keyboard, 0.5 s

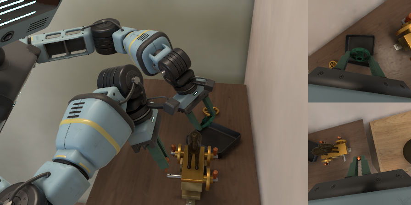R 18 569 699, 42 91 -6, -14 0 -99, 11. L 149 664 1008, 46 89 3, -69 37 -62, 56. Base. Camera 761, 0 51 86, 100 0 0

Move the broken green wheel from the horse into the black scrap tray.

R> x4 L> d24 f20 w9 i13 e24 j4 x9
